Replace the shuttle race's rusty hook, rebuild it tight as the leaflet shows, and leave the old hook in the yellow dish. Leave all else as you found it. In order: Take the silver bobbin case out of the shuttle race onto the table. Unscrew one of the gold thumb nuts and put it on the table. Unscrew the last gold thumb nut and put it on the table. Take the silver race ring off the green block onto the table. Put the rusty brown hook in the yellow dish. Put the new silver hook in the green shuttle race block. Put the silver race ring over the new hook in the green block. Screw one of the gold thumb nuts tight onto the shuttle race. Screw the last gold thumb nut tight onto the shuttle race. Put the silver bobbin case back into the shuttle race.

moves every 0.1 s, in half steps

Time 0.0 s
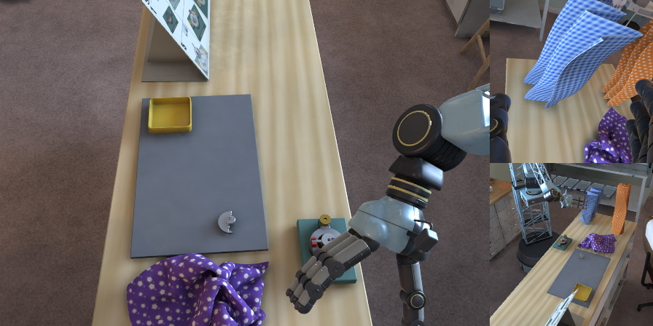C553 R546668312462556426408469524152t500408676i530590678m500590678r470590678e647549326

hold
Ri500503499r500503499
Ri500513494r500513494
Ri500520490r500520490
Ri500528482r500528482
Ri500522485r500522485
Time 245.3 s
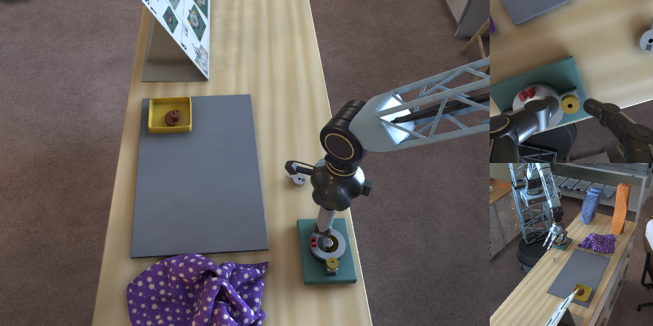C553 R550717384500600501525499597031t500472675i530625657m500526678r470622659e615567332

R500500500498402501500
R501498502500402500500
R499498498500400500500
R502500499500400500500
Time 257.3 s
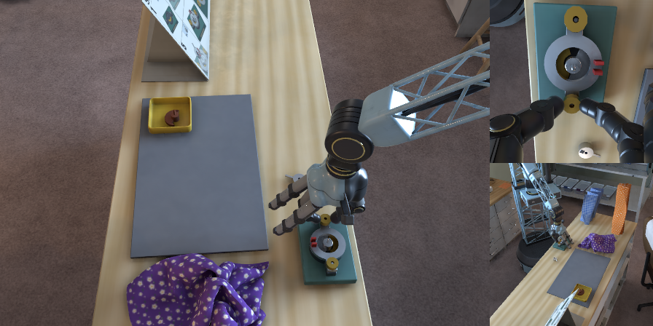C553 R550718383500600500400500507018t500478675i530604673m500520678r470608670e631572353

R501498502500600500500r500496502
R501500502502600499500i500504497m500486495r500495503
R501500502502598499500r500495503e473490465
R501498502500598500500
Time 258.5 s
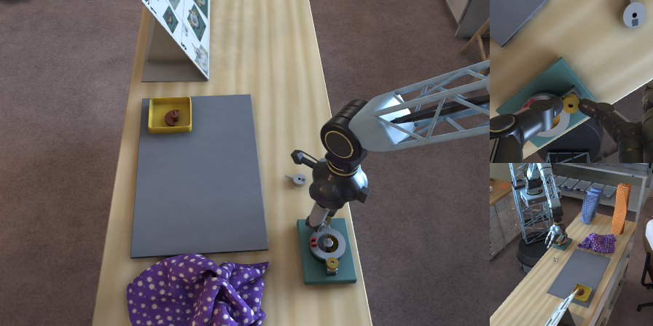C553 R550718383500600500570500572018t500477676i530602674m500519678r470601674e613567329

R503500501500600500500
R502500499502598499500
R500500500501598497500
R500500500499598498500e472508467
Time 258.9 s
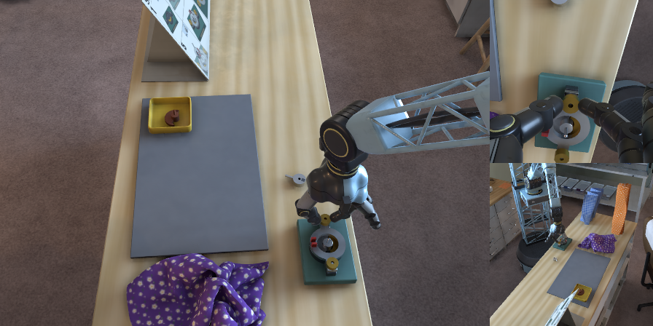C553 R550718383500600500600500504018t500477676i530602674m500519678r470601674e606568320

R502500499500598500500
R503500501502594499500
R500500500502578499500
R500502500500558500500
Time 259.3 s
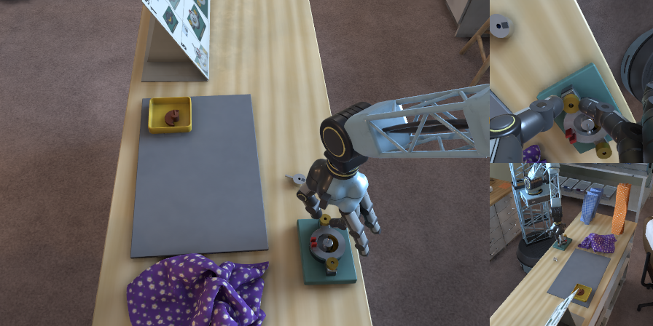C553 R550718383500600501582500443018t500478676i530602674m500519678r470601674e600570313

R503500501500530500500
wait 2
Rt500507498i500504497m500491497
Rt500502499i500502499m500497499
Rt500499500i500501500m500501500
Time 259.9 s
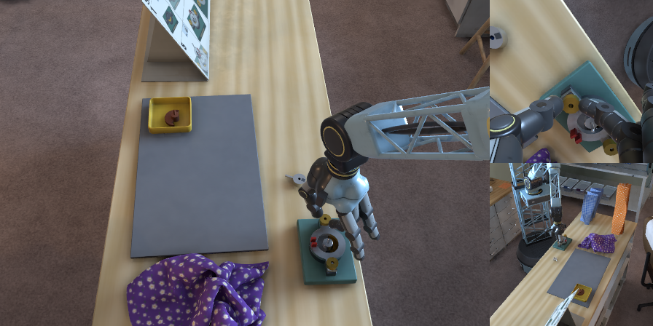C553 R550718383500600501577501437019t500478676i530601675m500520678r470601674e599571312

hold
Rt500499500m500501500
Rt500499500m500501500
R500500500t500497500i500504497m500504500r500504497
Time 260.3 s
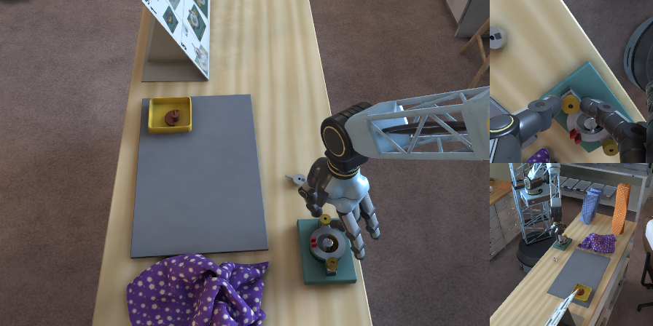C553 R550718383500600501577500437023t500475676i530602674m500521678r470601674e599571312

Rt500494500i500511493m500505500r500512493
Ri500513491r500515490
Rt500497500i500513491m500503500r500515490
Rr500507494
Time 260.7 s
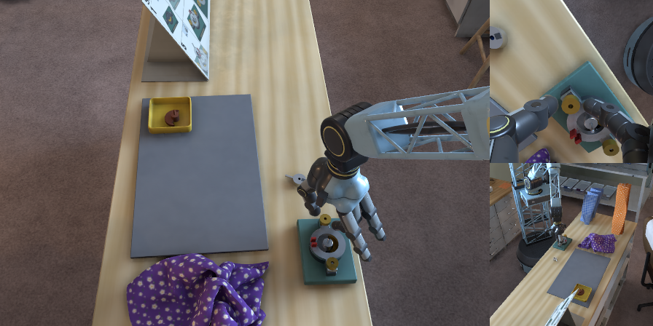C553 R550718383500600501578500437032t500471676i530613667m500526678r470613667e599571312

Rt500501500i500506495r500507494
R500500500500496500500i500505496r500506495
R500500500500476500500i500505496r500507494
R500500500500452500500
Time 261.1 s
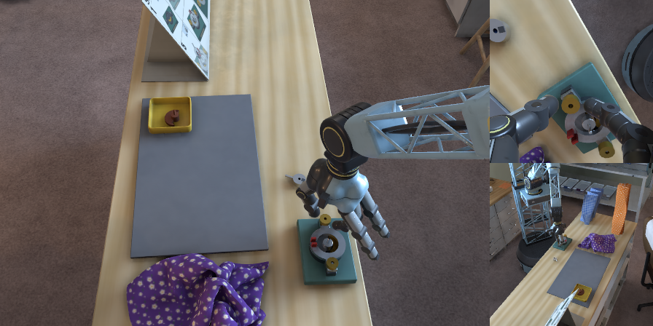C553 R550718383500600501585500447032t500471676i530619662m500527678r470622659e600570312

R501500502500426500500i500505496r500503497
R500500500500408500500i500504496e530490541
R500500500500404500500
R501498502500404500500
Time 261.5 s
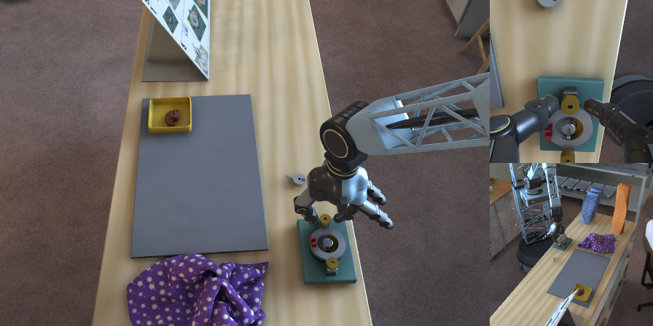C553 R550718383500600501599500513032t500471676i530623658m500527678r470624657e605569320

R500498500500402500500
R500498500500402500500i500501499
R500500500500402500500
R500500500498404501500
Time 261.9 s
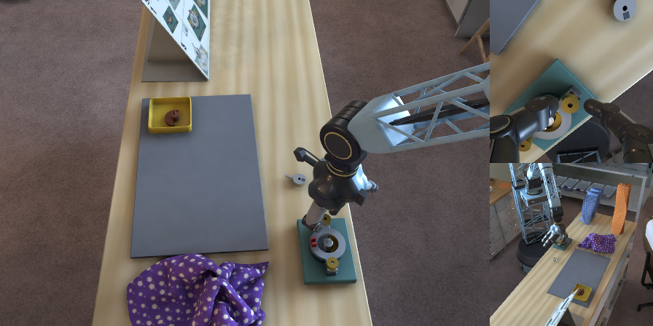C553 R550718383500600501571499571032t500471676i530624657m500527678r470624657e611567327

R500500500498404501500e534500543
R501500502500402500500
R500500500500402500500
R499500498500404500500
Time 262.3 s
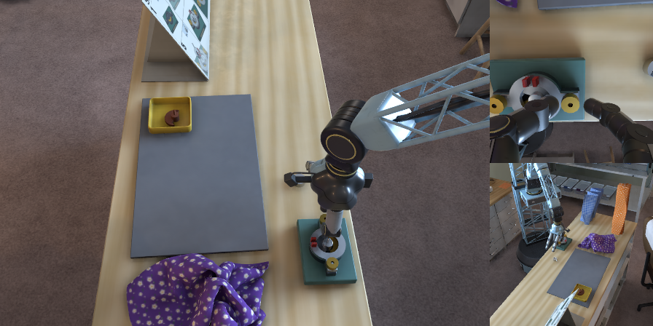C553 R550718383500600501503499600032t500471676i530625657m500527678r470624657e618568335

R500500500500404500500
R500500500500402500500
R500500500497402499500e532508544
R502500499497404499500
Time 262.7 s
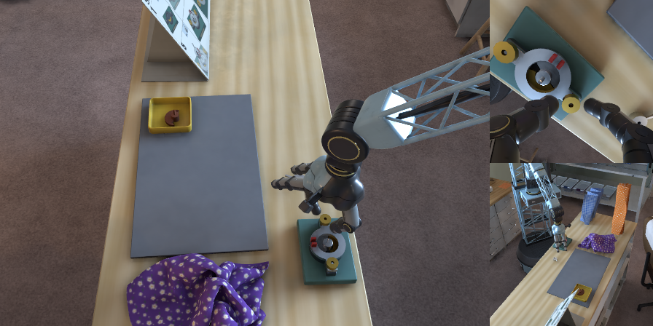C553 R550718383500600501428500569032t500471676i530625657m500527678r470624657e624569343

R501500502500404500500
R499500498500404500500
R500500500500404500500
R501500502500402500500e534516543
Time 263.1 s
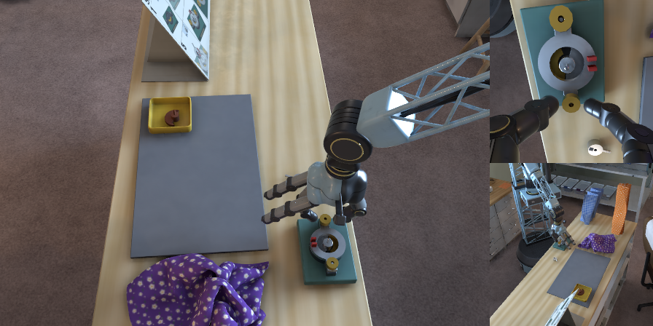C553 R550718384500600501400500502032t500471676i530625657m500527678r470624657e629571350

R502500499500402500500
R502500499500408500500
R500500500500424500500
R500500500499444498500
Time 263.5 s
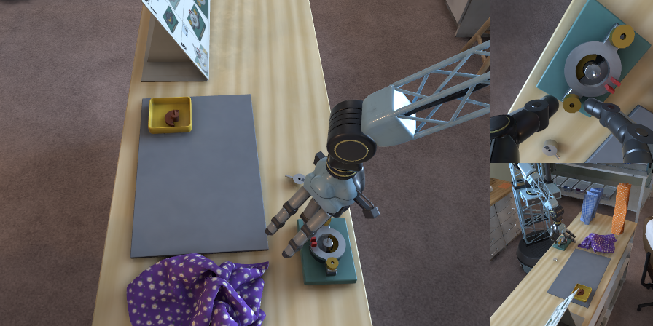C553 R550718384500600501419501442032t500471676i530625657m500527678r470624657e636574358

R500500500497472499500
R500500500500492500500
hold
hold
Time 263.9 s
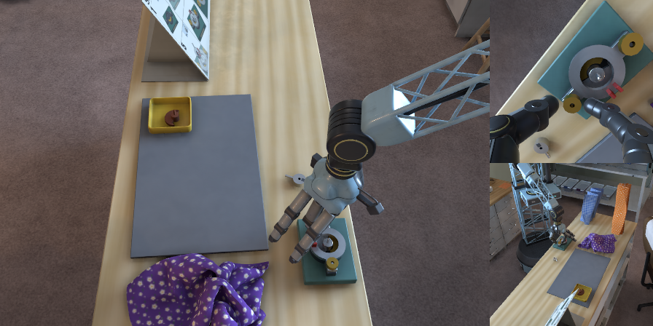C553 R550718384500600501424501436032t500471676i530625657m500527678r470624657e637575360

Rt500503500m500497500
Rt500506500m500494500
hold
Rt500506500m500494500
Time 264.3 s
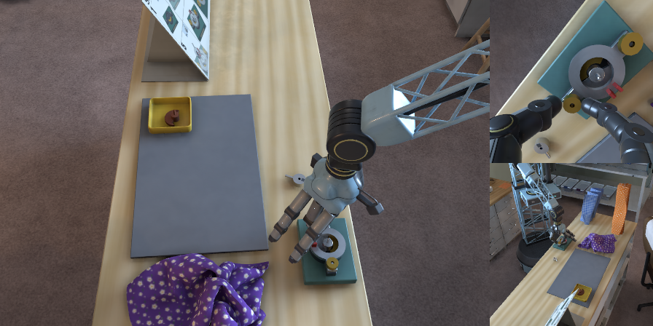C553 R550718384500600501423501436023t500476676i530625657m500523679r470624657e636575360

Rt500506500m500500499
Rt500501499m500498499
Rt500503498i500498502m500493497r500499501
Rt500506497i500494505m500486496r500494505
Rt500508497i500493506m500484495r500493506
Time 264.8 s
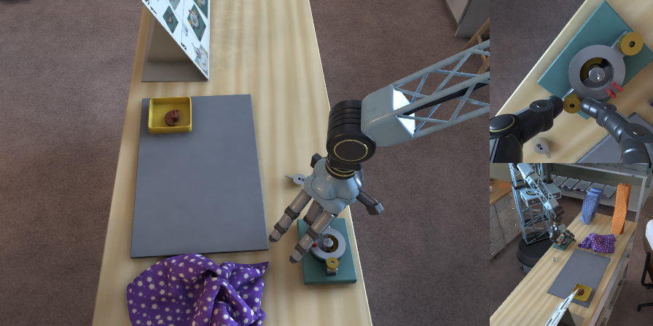C553 R550718383500600501423501436020t500478675i530622659m500522678r470622659e636575360

R500498500i500492506r500492506
R500498500500506500500i500492506r500492506
R500498500500526500500t500508497i500492506r500492506
R500498500500550500500i500492505r500492505
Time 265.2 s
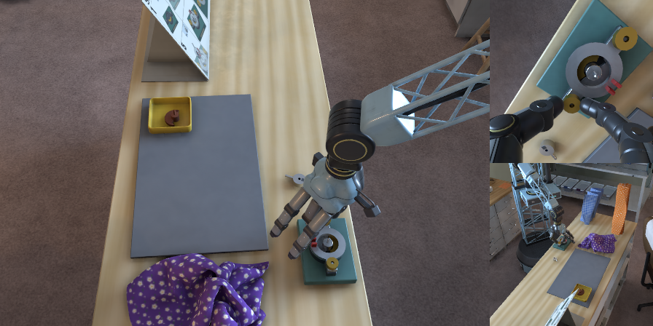C553 R550718383500600501418501443020t500478675i530613666m500521678r470614666e636575359

R500498500500572500500i500492505r500492505
R501500502500590500500i500492505r500492505
R501498502500598500500i500492505r500492505e477486467
R500498500501598502500i500492505r500492505
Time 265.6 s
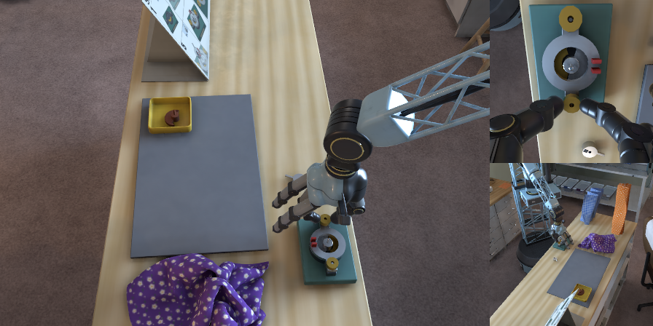C553 R550718383500600501401500512019t500478675i530603672m500521678r470603672e631572352

R501500502501598502500i500491504r500491504
R500498500500598500500
R501498502500598500500
R501500502500596500500
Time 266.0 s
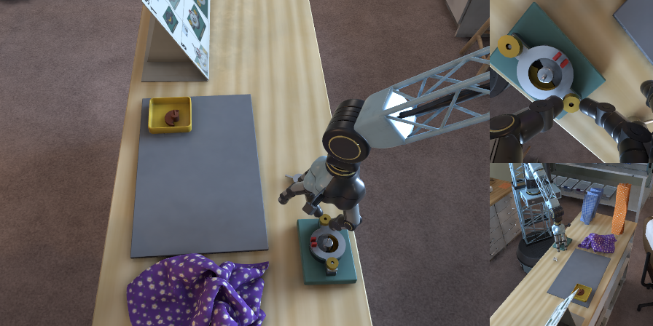C553 R550718383500600500435500576019t500478675i530595676m500520678r470595676e624569344

R500500500500596500500e475494468
R501500502500598500500
R501500502500598500500
R501500502502598499500
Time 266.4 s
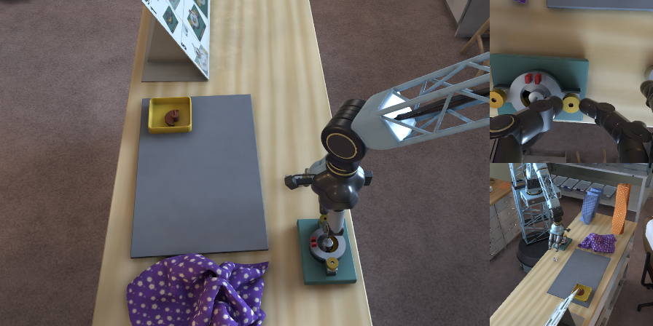C553 R550718383500600500504500600019t500477676i530595676m500520678r470595676e619568336

R501500502502598499500
R501500502500598500500e475498468
R500500500500596500500
R502500499502596499500
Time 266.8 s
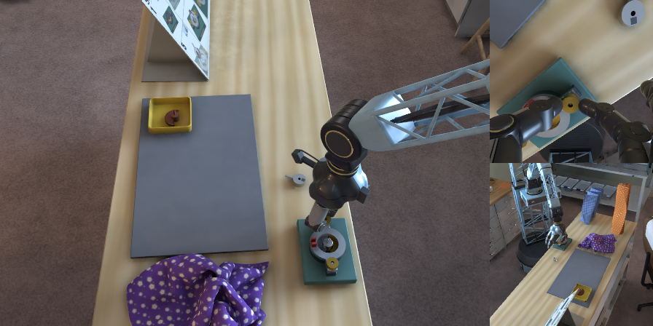C553 R550718383500600500571500570019t500477676i530595676m500519678r470595676e613567329

R502500499502598499500i500499501m500489496r500499501
R500500500500598500500
R501500502500598500500e473506469
R501500502501598497500
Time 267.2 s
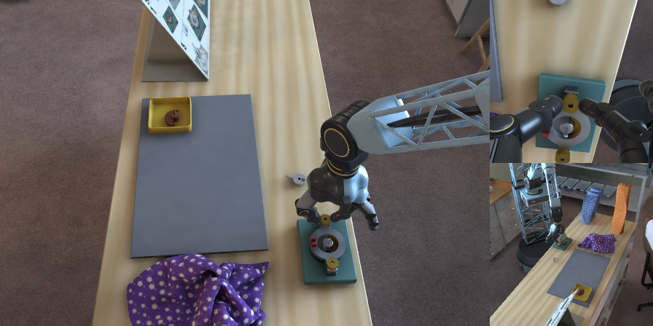C553 R550718383500600500600500503019t500477676i530594676m500519678r470594676e607568321

R500500500501596497500
R500500500500592500500
R502500499500578500500
R503500501500556500500
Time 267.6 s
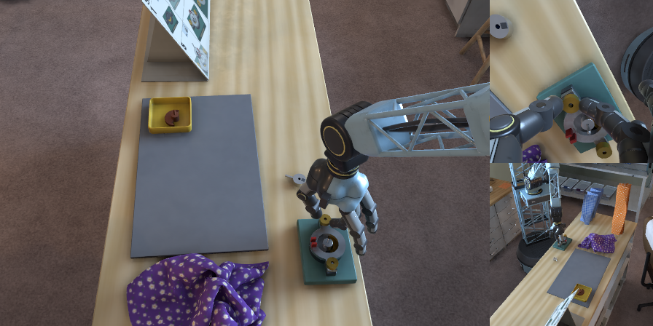C553 R550718383500600500582500443019t500477675i530594676m500520678r470594676e600570314

R501500502502528499500
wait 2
Rt500506498m500492497
Rt500502499m500497499
Rt500499500m500501500
hold
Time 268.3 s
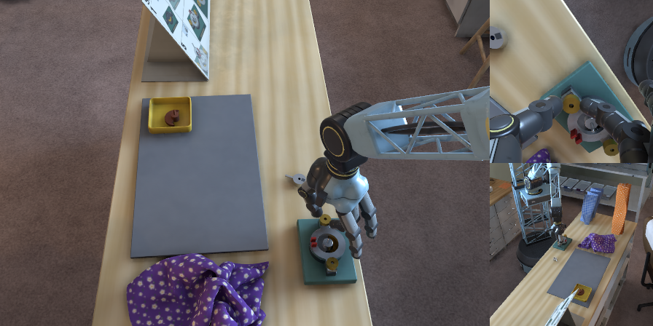C553 R550718383500600501577500437022t500476676i530594676m500522678r470594676e599571312

R502500499t500499500
Rt500499500m500501500
Rt500496500m500503500
Rt500495500m500504500
Rt500495500
Rt500498500i500511494m500503500r500511494
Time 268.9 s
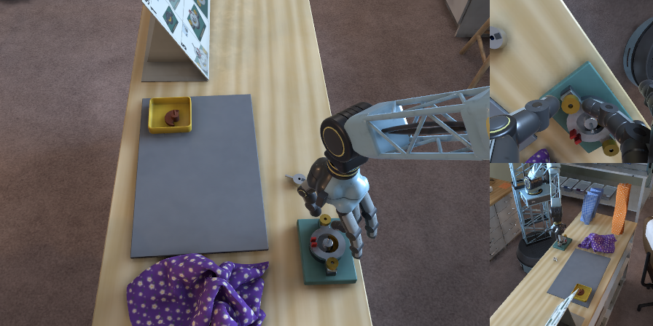C553 R550718383500600501578500437030t500472676i530594676m500525678r470594676e599571312

R500500500500496500500i500519489r500519489
R500500500500476500500i500523486r500523486
R500500500500452500500i500519487r500519487
R501500502500426500500i500513491r500513491
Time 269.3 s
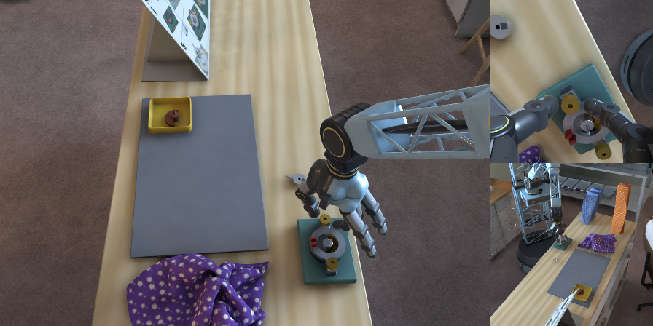C553 R550718383500600501588500452032t500471676i530616664m500527678r470616664e600570314

R501498502500408500500i500508494r500508494e533490541
R500498500500402500500
R500500500500400500500
R499500498498400501500i500500499
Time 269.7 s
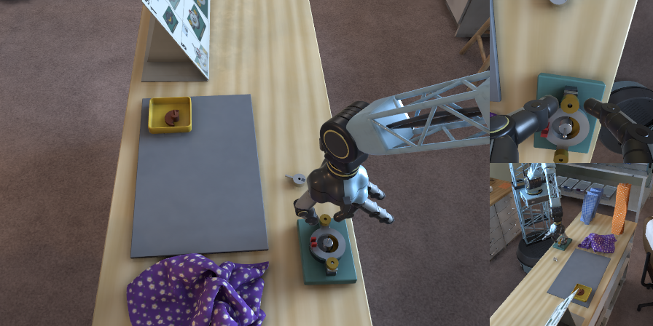C553 R550718383500600501599499514032t500471676i530624657m500527678r470624657e607568322

R500498500498400501500
R501498502500400500500i500501499
R500500500500400500500i500505496r500500499
R500500500500402500500i500505496
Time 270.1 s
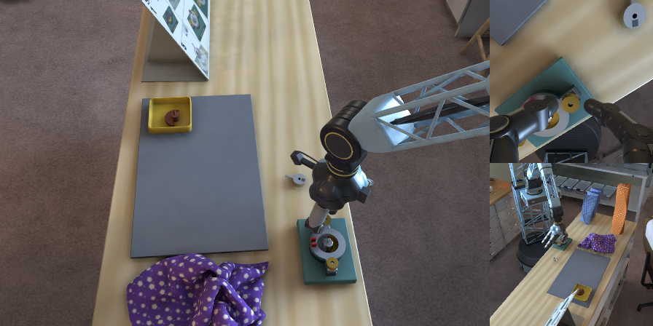C553 R550718383500600501561499579032t500471676i530621660m500527678r470624657e613567329

R501500502500402500500i500503497r500501499e533502541
R500500500500400500500r500505496
R500500500498400501500r500505496
R500500500498402501500i500503497r500503497
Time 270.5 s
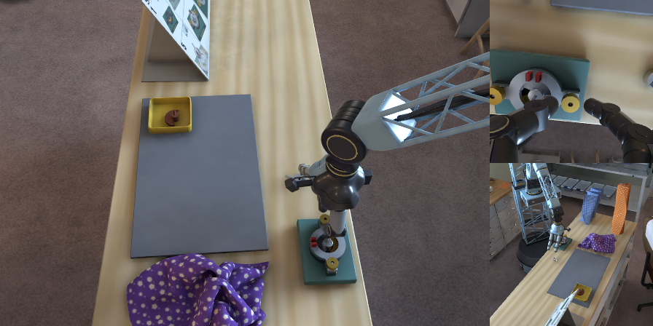C553 R550718384500600501490499599032t500471676i530622659m500527678r470624658e620568338

R501500502500402500500
R500500500500400500500
R500500500500400500500r500503497
R500500500499402498500e531512542
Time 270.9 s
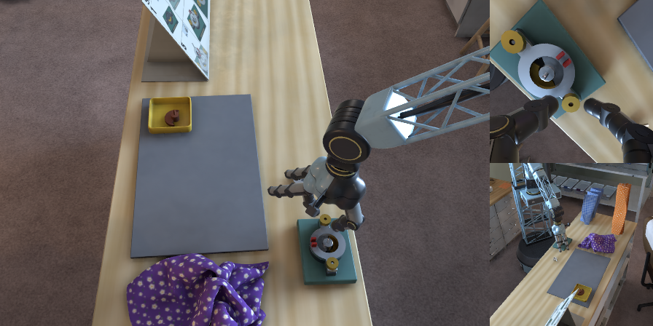C553 R550718384500600501418499557032t500471676i530622659m500527678r470622659e626569345

R502500499499404498500
R500500500500404500500
R500500500500404500500r500503497
R500500500500408500500
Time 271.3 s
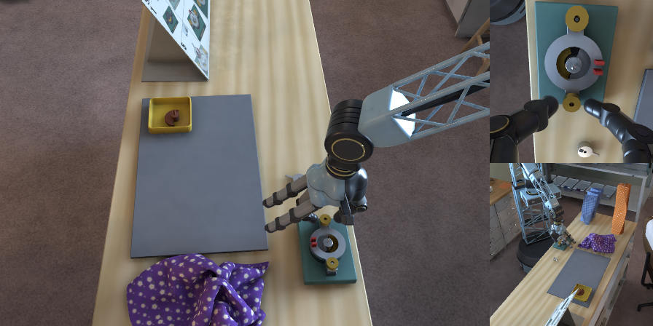C553 R550717383500600501401501487032t500471676i530623659m500527678r470623659e632572354

R500500500498422501500
R502500499500442500500
R500500500500468500500
hold
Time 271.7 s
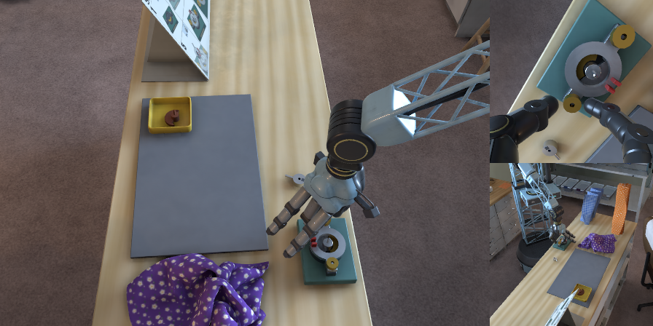C553 R550718384500600501417501445032t500471676i530623659m500527678r470622659e636574358

R500500500
R500500500500500500500
hold
hold
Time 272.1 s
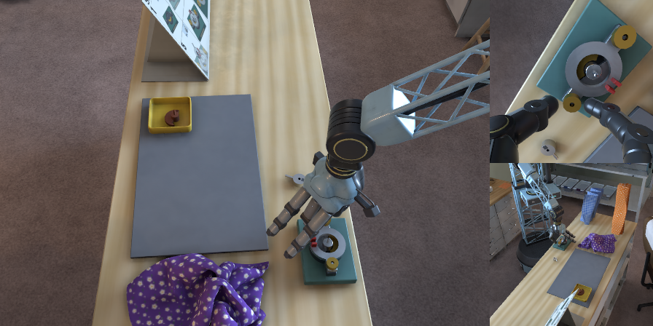C553 R550718384500600501417501444032t500471676i530623659m500527678r470622659e636575359

Rt500501500i500502498m500498500r500502498
Rt500504500m500495500
Rt500505500m500494500
Rm500494500r500503497
Rt500504500m500494500
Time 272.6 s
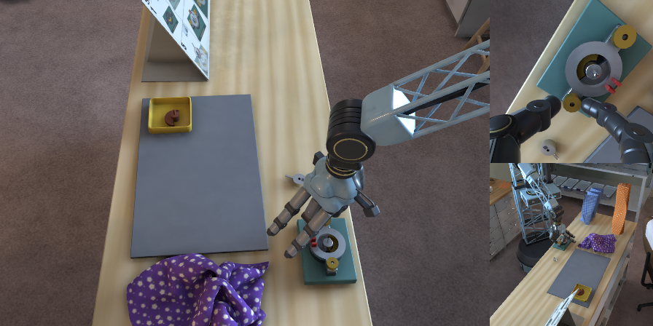C553 R550718384500600501417500444024t500475676i530622660m500522679r470621660e636575359

Rt500504500m500500499
R502500499t500504500m500500499
Rt500501500m500496499
Rt500502499i500502498m500490497r500503498
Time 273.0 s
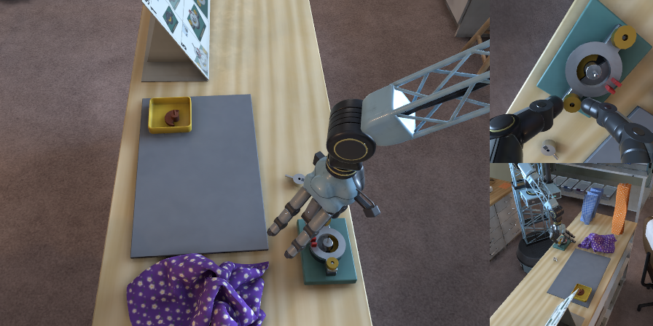C553 R550718384500600501417500444021t500478676i530622660m500523678r470621661e636575358

Rt500505498i500497502m500485496r500498501
Ri500493505m500485495r500494505
Rt500507497i500492506m500485495r500492506
R501500502500502500500i500495504r500492506
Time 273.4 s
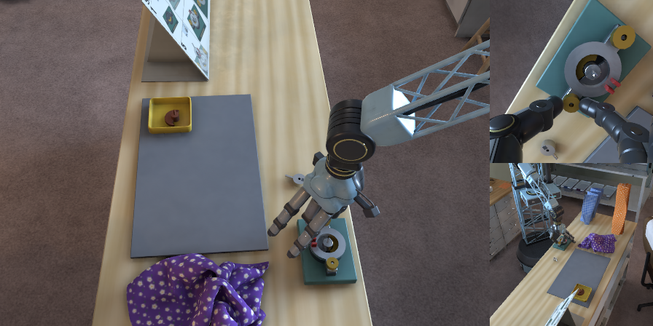C553 R550718383500600501417500444019t500478676i530613667m500520678r470618663e636575358

R501500502500520500500i500498501r500492506
R503500501500544500500r500492505e491494489
R503500501500568500500r500492505
R500500500500586500500i500502499r500495503
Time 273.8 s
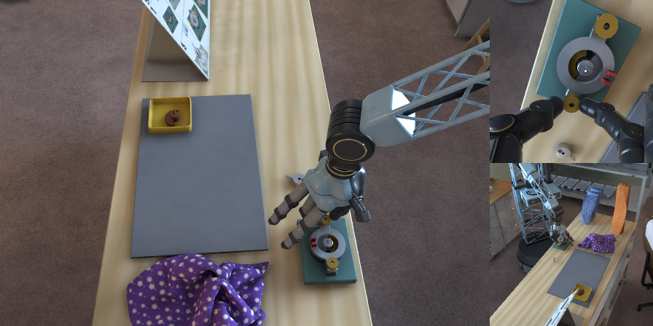C553 R550718383500600501406500465018t500478675i530605672m500520678r470608670e633573356

R500500500500594500500r500494503
R500500500500596500500
R503500501500596500500
R501500502500598500500t500507498r500495502e474490466
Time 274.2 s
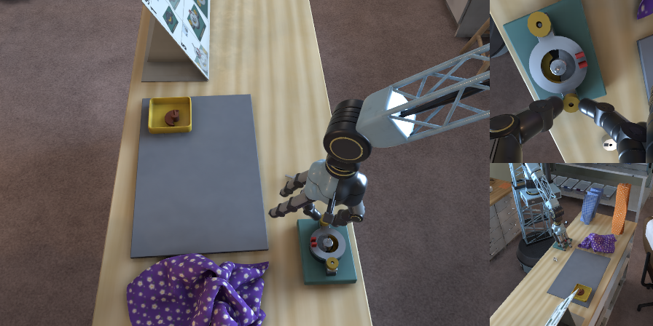C553 R550718383500600501410500543018t500478675i530607671m500519678r470601674e627570347

R501500502500600500500
R503500501500600500500r500495502
R502500499500600500500
R500500500500600500500
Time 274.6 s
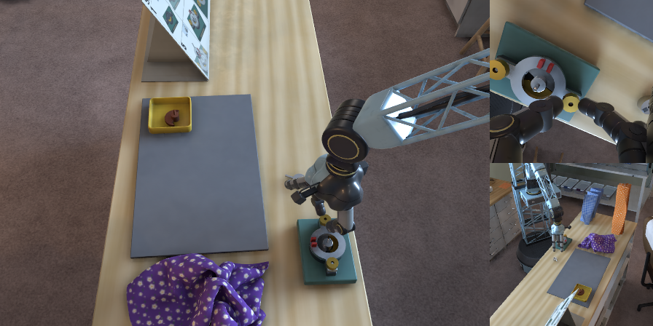C553 R550718383500600500465500594018t500478675i530607671m500519678r470596675e621568339

R500500500500600500500e474496466
R500500500502600499500
R500500500502600499500
R500500500500600500500
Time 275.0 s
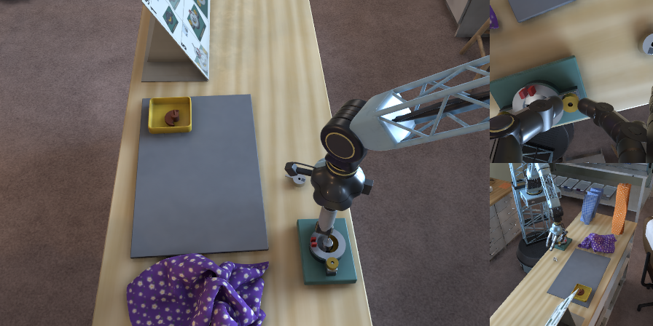C553 R550718383500600500540499592018t500477675i530607671m500518678r470595676e615567331

R500500500500600500500
R500502500500598500500
R500502500502598499500e474504466
R500500500502600499500
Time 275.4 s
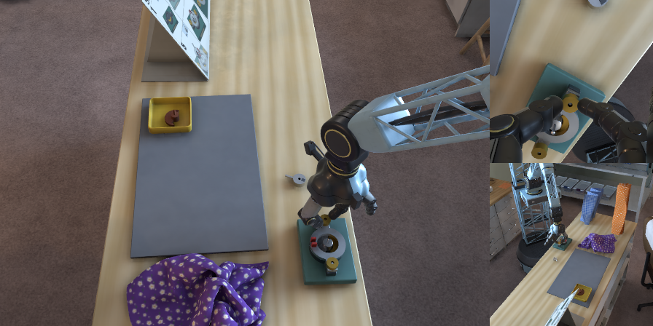C553 R550718383500600500592500539018t500477675i530607671m500518678r470595676e609568324

R500502500500600500500
R500502500500600500500t500509497m500489496
R500500500499600498500
R500502500501586497500
